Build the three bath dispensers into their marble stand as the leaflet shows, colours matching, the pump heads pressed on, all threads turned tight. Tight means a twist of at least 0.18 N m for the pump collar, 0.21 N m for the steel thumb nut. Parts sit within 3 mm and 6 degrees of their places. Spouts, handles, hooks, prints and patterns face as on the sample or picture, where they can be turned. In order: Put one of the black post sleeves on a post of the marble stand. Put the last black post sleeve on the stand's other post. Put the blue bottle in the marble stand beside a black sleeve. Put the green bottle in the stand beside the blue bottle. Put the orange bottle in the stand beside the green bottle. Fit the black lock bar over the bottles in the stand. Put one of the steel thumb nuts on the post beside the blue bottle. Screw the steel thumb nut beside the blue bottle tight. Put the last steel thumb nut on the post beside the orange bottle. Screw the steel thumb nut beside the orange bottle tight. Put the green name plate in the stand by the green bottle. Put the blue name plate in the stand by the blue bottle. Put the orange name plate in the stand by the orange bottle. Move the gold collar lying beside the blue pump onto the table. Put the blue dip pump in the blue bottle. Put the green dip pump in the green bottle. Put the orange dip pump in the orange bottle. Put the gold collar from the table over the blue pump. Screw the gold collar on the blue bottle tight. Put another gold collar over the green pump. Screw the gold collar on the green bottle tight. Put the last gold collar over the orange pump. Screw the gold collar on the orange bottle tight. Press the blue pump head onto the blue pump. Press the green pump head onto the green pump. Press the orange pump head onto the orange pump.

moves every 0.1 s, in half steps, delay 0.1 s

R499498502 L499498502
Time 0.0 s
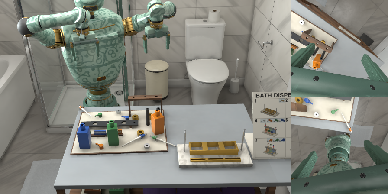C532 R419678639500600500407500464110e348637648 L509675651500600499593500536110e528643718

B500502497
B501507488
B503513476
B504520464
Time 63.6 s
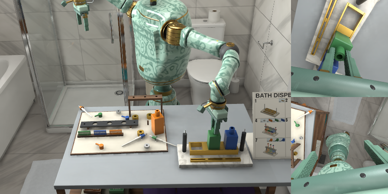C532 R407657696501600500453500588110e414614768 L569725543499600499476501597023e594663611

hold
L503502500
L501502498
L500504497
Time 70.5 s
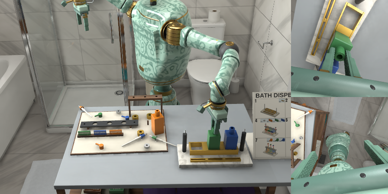C532 R407657697501600500452500588110e414614768 L569725543499600500478500598023e594661611

L506504502
L508504503
L509504501
hold
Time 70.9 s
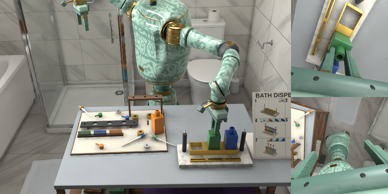C532 R407657696501600500453500588110e414614768 L569725543499600500478500598023e594661611

L507504500
L506504499
L507504497
hold
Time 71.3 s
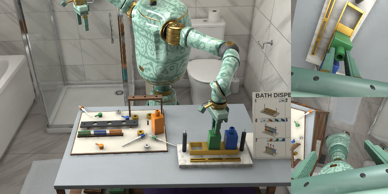C532 R407657696501600500452500588110e414614768 L570725542499600500478500598023e594661611

L505504496
L506504495
L505504493
L503504492
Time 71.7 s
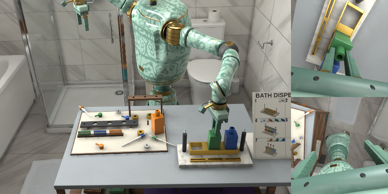C532 R407657697501600500452500588110e414614768 L570725542499600501478499598023e593661610

L504504491
L503504492
L501504491
L500504490
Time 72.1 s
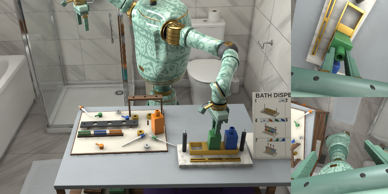C532 R407657697501600500452500588110e414614768 L570725542499600502478498598023e592661609

L501504488
L498504489
L499504492
L501504496
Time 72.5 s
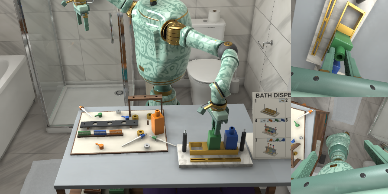C532 R407657697500600500452501588110e414614768 L569725541500600503478497598023e591661608

L501502498494502501500
L503502500
L502502501
hold
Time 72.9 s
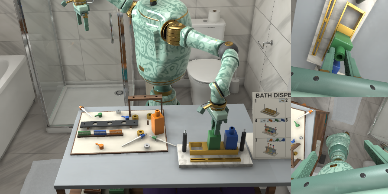C532 R407657697501600500453500588110e414614768 L569725542500600501479499598023e592661609

L500504500
hold
hold
hold
L501504498500498500500
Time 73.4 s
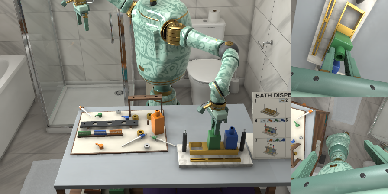C532 R407657697500600500452500588110e414614768 L569725542500600500479500598023e593661610

hold
L502504501
hold
L500502497
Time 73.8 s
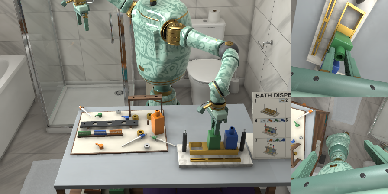C532 R407657697501600500452500588110e414614768 L569725542500600500478500598023e593661610

hold
L497504498
L496504499
L496504499
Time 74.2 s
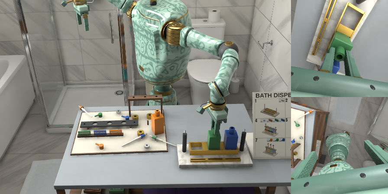C532 R407657697500600500452500588110e414614768 L569725542501600501478500598023e592661609

L496502499
L493502500
L491504499
L492504501
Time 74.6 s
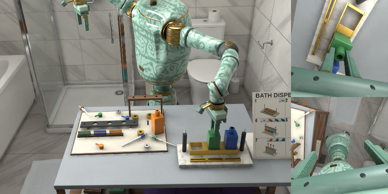C532 R407657696500600500452500588110e414614768 L569725542501600500478500598023e592661609

L493502503
hold
L493502503
L492504504
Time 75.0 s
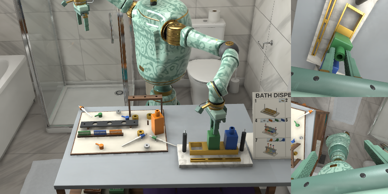C532 R407657696500600500452500588110e414614768 L568725542501600500478501598023e593660610

L493502507
hold
L494502508
L496502509
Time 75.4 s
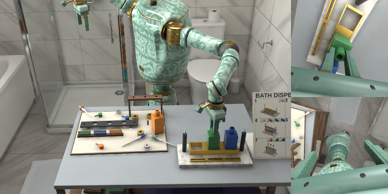C532 R407657696500600500452500588110e414614768 L568725542502600499478502598023e593660610

L495502511
L497504508
L498502506505500503500
L499502504
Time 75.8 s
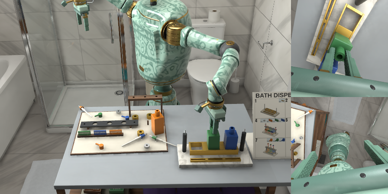C532 R407657696500600500453500588110e414614768 L568725543501600498478502598023e594661611

L500502503
L500502500503498502500
L500502500
L500502500
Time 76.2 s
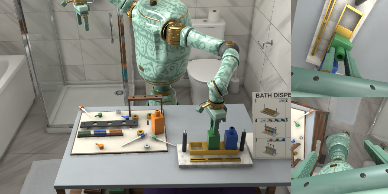C532 R407657696500600500452500588110e414614768 L568725543500600499478501597023e594661611

L500502500502500501500
hold
L500504503
L501502506
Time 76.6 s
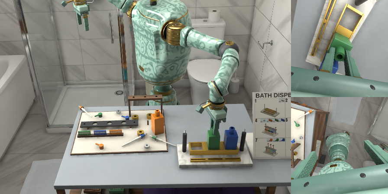C532 R407657696500600500452500588110e414614768 L568725542500600500478500597023e593660610

L503502507
L503504507503500500500
L503504507
L504502508
